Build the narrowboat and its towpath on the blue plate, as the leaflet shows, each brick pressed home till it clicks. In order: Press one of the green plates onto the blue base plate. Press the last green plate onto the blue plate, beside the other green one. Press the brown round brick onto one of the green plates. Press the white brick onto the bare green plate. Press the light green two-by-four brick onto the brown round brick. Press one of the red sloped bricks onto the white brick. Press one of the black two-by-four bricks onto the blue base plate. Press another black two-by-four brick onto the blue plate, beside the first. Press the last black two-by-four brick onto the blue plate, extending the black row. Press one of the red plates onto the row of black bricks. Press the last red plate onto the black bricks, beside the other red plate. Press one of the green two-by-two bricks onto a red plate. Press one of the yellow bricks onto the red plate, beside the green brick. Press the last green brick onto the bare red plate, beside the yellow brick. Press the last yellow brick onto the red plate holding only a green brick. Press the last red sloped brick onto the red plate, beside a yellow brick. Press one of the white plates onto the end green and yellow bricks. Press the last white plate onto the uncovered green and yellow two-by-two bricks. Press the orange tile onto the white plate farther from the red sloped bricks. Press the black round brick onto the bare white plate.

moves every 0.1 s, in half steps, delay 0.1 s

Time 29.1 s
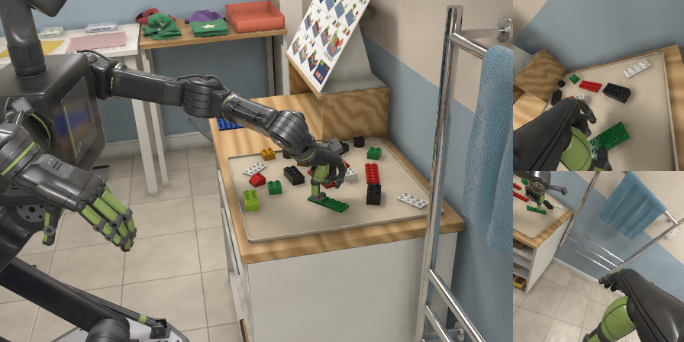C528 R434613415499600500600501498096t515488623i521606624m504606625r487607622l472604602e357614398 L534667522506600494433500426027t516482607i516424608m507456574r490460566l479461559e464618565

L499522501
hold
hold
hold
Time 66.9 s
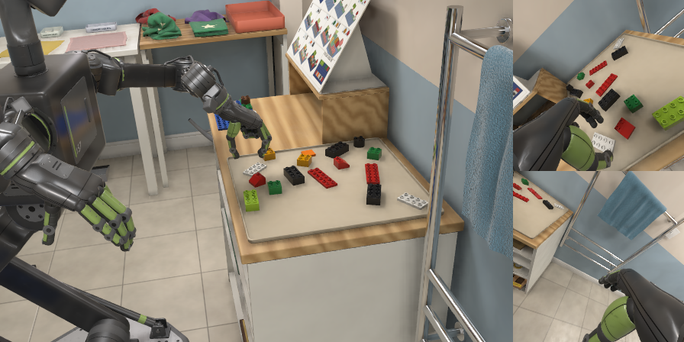C528 R434613415500600500600500498096t515488623i521606624m504606625r487607622l472604602e356614398 L489653557500600500401500488047t515484624i524422625m507423625r490460566l478461560e448625627

L497502395e557466411
L498510402e547466414
L498522415e531490421
L498532445
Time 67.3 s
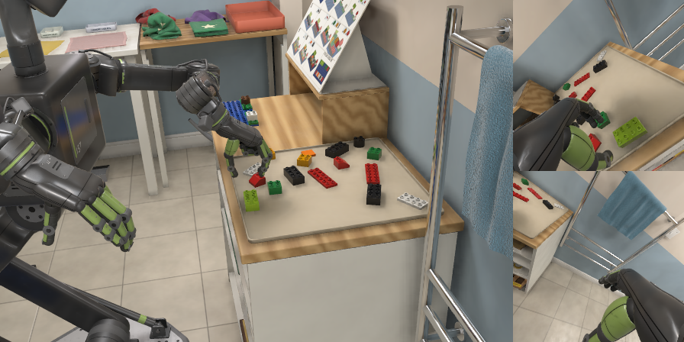C528 R434613415499600500600501498096t515488623i521606624m504606625r487607622l472604602e357615398 L488654534500600500401500490047t515484624i524422625m507423625r490460566l478461560e460621607

L498534474
L499522493
L499508501
hold
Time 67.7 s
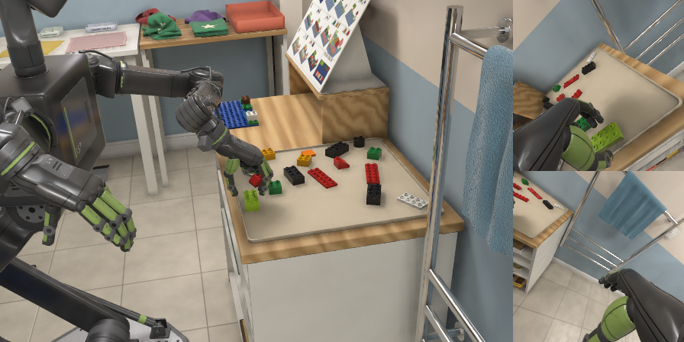C528 R434613415499600500600501498096t515488623i521606624m504606625r487607622l472604602e357615398 L488661526500600500401500490047t515484624i524422625m507423625r490460566l478461560e462623600

hold
hold
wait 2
L498498504
hold
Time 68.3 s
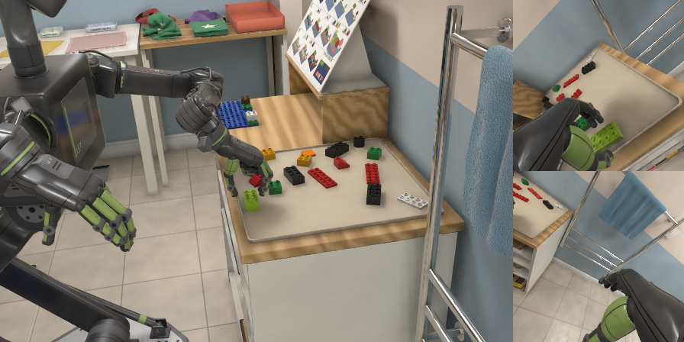C528 R434613415500600500600500498096t515488623i521606624m504606625r487607622l472604602e357615398 L488661526500600500401500490047t515484624i524422625m507423625r490460566l478461560e462624600

hold
L500498503
hold
L500502503
L501514504
L501522504500498500500
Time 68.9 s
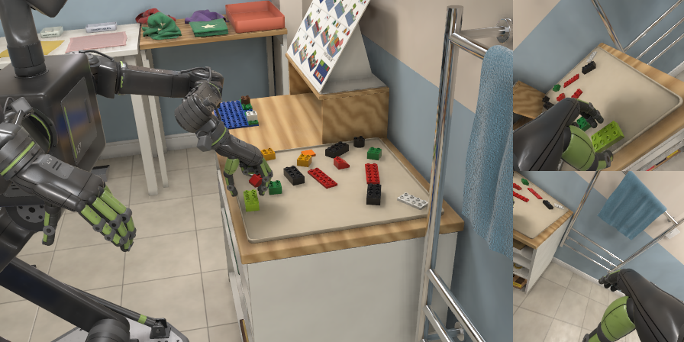C528 R434613415499600500600500498096t515488623i521606624m504606625r487607622l472604602e357615398 L488661526500600500401500490047t515484624i524422625m507423625r490460566l478461560e461624601

L501520504
L501514501
hold
hold
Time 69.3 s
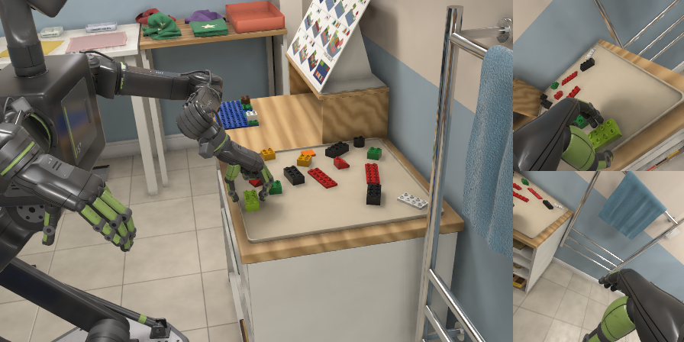C528 R434613415499600500600501498096t515488623i521606624m504606625r487607622l472604602e357615398 L488665527500600500401500489047t515484624i524422625m507423625r490460566l478461560e461626601

L499498501
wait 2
L504498502t500495500i500505500m500504500
L507498502
L507498502i500505500m500505500
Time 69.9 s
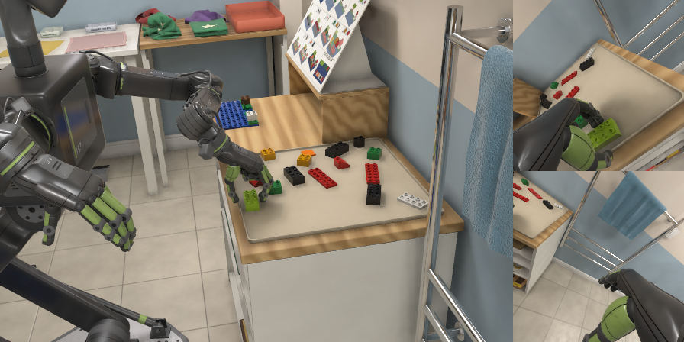C528 R434613415500600500600500498096t515488623i521606624m504606625r487607622l472604602e357615398 L488666527500600500401500489044t515483624i524424625m507424625r490460566l478461560e461626601

Lt500496500i500505500m500505500
Li500505500m500504500
Lt500497500i500505500m500504500
Lt500496500i500505500m500504500
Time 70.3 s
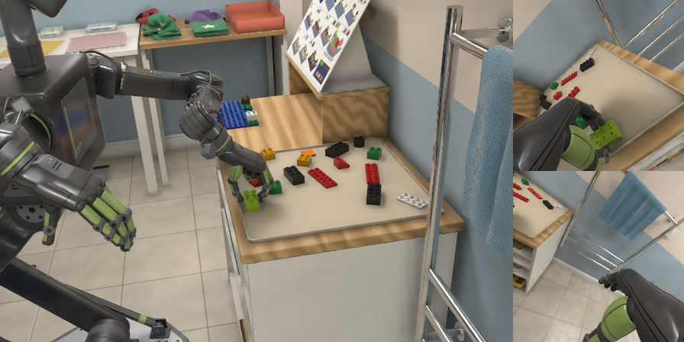C528 R434613415499600500600501498096t515488623i521606624m504606625r487607622l472604602e357615398 L489665527500600500401500489032t515478624i524431625m507430625r490460566l478461560e461626601

Li500505500m500505500
Lt500499500i500501500m499500500
Lt501484496i499508497m499507497r500500498l501500499
L499496501t503468489i498516495m499514494r500500497l501500497
L499474501t505458481i497521492m499519491
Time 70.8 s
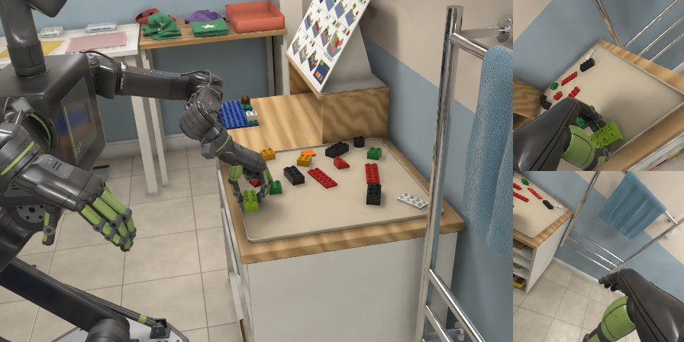C528 R434613415499600500600501498096t515488623i521606624m504606625r487607622l472604602e357615398 L489665527500600500401500489028t515476624i524434625m506433625r490460566l479461559e461626601

L501448504t505460482r500500497l501500497
L502428523t505459482i496523492m500520491r500500497e508452515
L501422548r500500497l500500498e502430541
L498442578t504460482i497523491r500500497l500500498e485444573
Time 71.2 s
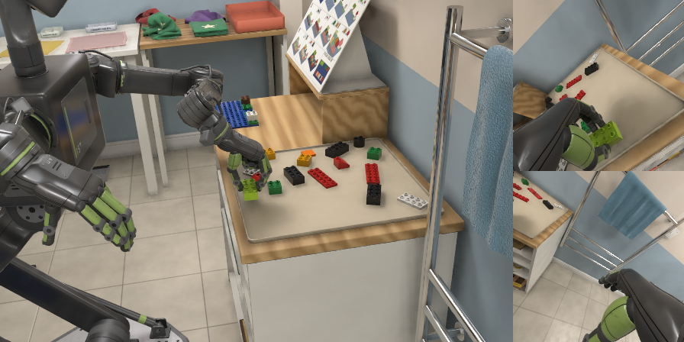C528 R434613415499600500600501498096t515488623i521606624m504606625r487607622l472604602e357615398 L489656528500600500401500489025t516474624i524434625m506434625r491460562l479461556e462621602

L497470600e466472590
L499488612501498501500r500499497l500499498e453488600
L499494612
L498498610
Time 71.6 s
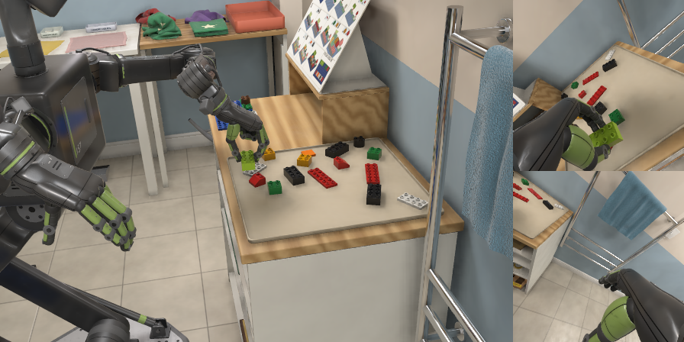C528 R434613415500600500600500498096t515488623i521606624m504606625r487607622l472604602e357615398 L489648548500600500401500489025t515475624i524435625m507434625r491460559l479460553e455613621

L496500612499498501500t505459481r499499499l500499499
L497500613
L499500612
L499498612501498501500t506459481r500499499l500499499
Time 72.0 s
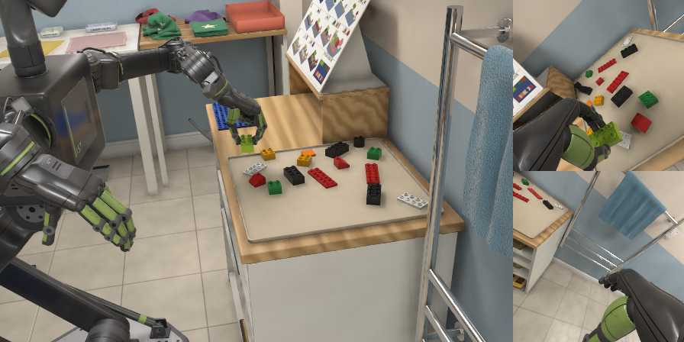C528 R434613415500600500600500498096t515488623i521606624m504606625r487607622l472604602e357615398 L488648572500600500401500488025t515475624i524435625m507434625r490458557l478459552e438612641

L499498612
L499500612500498500500
L499500612
L499498612500498500500
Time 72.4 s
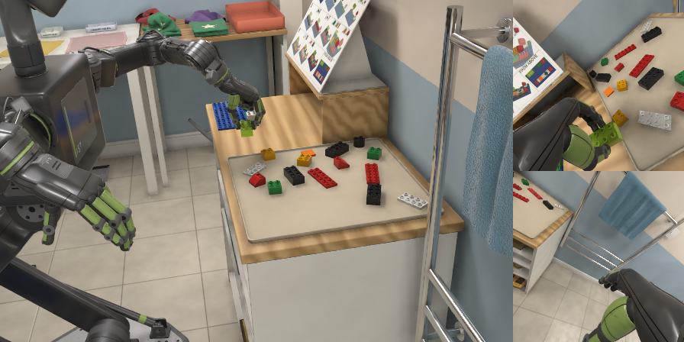C528 R434613415500600500600500498096t515488623i521606624m504606625r487607622l472604602e357615398 L488648596500600501401500487025t515475624i524435625m507434625r490458556l478458551e418609654

L499498612
L499498612500498500500
L499500612
L500500610499498499500
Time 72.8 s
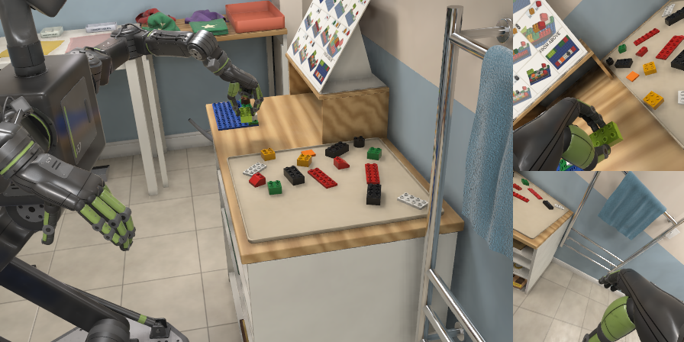C528 R434613415500600500600500498096t515488623i521606624m504606625r487607622l472604602e357615398 L487648620499600501401499486025t515475624i524435625m507434625r490458556l478458551e400605659

L500498610
L500498610500496500500
L500498610
L500500610
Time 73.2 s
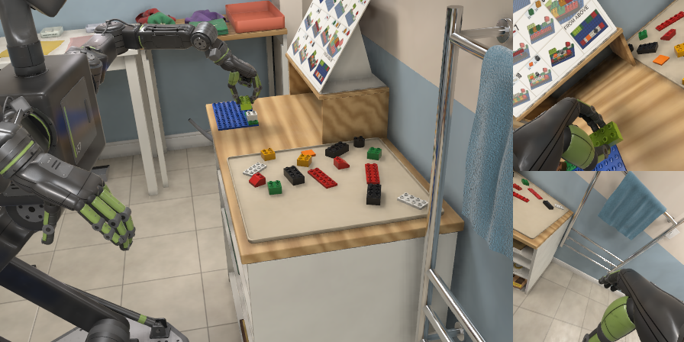C528 R434613415500600500600500498096t515488623i521606624m504606625r487607622l472604602e357615398 L487648644499600501401500484025t515475624i524435625m507434625r490458556l478458551e389601660

L499500612
L499500612
L499500609503498500500
L499510603
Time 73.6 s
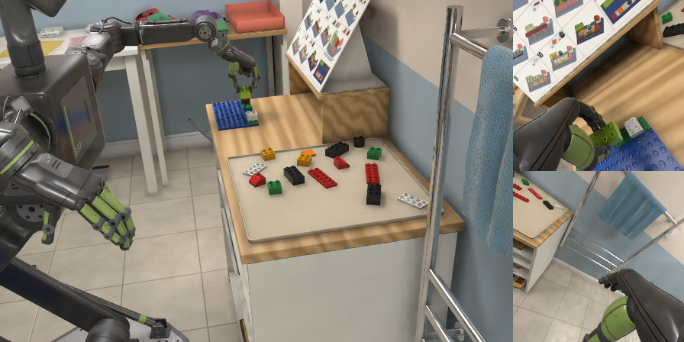C528 R434613415500600500600500498096t515488623i521606624m504606625r487607622l472604602e357615398 L486648671499600500401499483025t515475624i524435625m507434625r490458556l478458551e388600660

L501520594
L501532564
L501536531
L501522510
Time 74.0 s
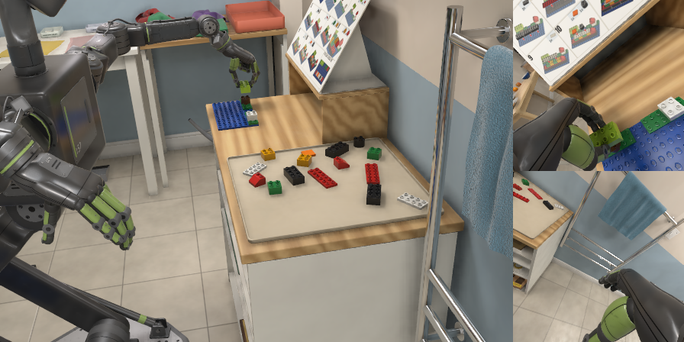C528 R434613415500600500600500498096t515488623i521606624m504606625r487607622l472604602e357615398 L486652687499600501401499483025t515475624i524435625m507434625r490458556l478458551e391602660

L500506500
hold
hold
hold
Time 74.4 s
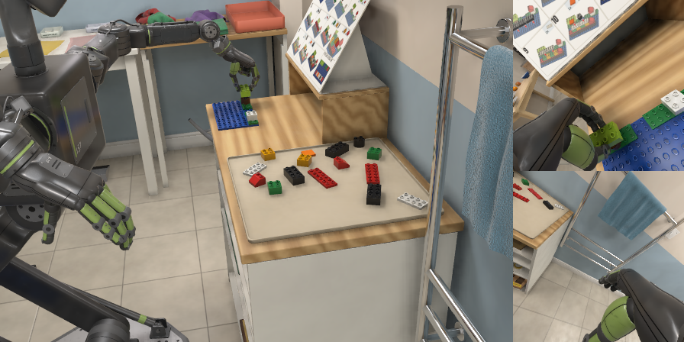C528 R434613415500600500600500498096t515488623i521606624m504606625r487607622l472604602e357615398 L486655689499600501401499483025t515475624i524435625m507434625r490458556l478458551e392602660

Lt507459481r500499500
L503500497
L504498496
L503498494
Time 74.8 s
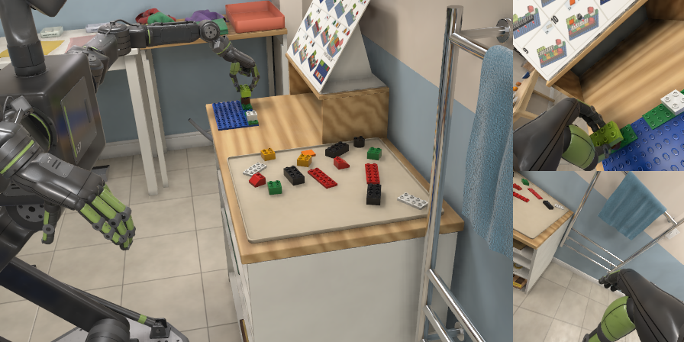C528 R434613415500600500600500498096t515488623i521606624m504606625r487607622l472604602e357615398 L486655688499600501401499483025t517475624i524435625m507434624r490457556l478458551e392602660

hold
hold
hold
L500508500499504499500
L499514501499506499500
